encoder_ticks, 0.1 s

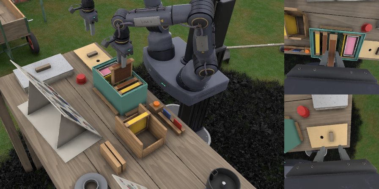R joints -15 11 -29 100 -15 67 -14, 408 -338 183, 0 0 -100, 10 -99 0, 45. L joints -27 27 10 91 -21 76 50, 415 30 221, 0 0 -100, 11 -99 0, 21. Torso joints 502. Base. Camera 903 936 1049, -40 -59 -71, -85 52 4
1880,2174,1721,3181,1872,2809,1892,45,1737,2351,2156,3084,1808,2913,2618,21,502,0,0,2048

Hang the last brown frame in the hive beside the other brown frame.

1880,2174,1721,3181,1872,2809,1892,45,1749,2378,2145,3141,1794,2827,2628,15,502,0,0,2048
